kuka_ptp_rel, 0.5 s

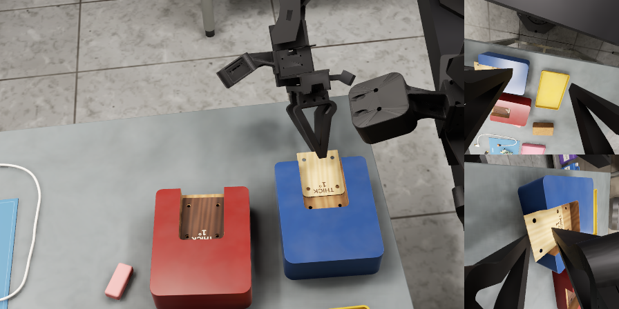R joints 33 25 101 61 52 -17, 386 -93 45, -15 73 -67, -12 66 74, 26. L joints 61 15 65 -1 101 62, 269 96 236, 1 1 -100, -3 100 0, 66. Camera 450 473 810, 5 -59 -81, -100 -2 -5

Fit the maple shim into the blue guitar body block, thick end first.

R: PTP_REL {A1 2.56, A2 0.98, A3 -3.06, A4 -0.76, A5 -0.75, A6 3.49}
